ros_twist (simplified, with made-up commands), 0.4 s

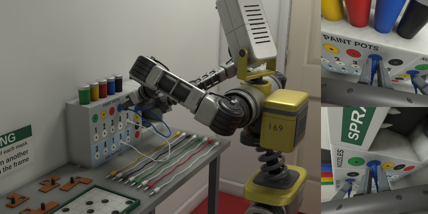R 591 -127 176, 81 48 -34, 1 -58 -82, 14. L 594 1 218, 82 2 -58, 1 -100 -2, 14. Base. Camera -439 1338 756, 51 -80 -31, -84 -54 0

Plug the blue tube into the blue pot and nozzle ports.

right_twist: {linear: {x: -0.002, y: 0.000, z: 0.000}, angular: {x: 0.00, y: 0.00, z: -0.01}}
right_gripper: {position: 0.000}
left_twist: {linear: {x: -0.001, y: -0.001, z: -0.001}, angular: {x: 0.00, y: 0.00, z: 0.00}}
left_gripper: {position: 0.000}
cmd_vel: {linear: {x: 0.001, y: 0.000}, angular: {z: 0.000}}
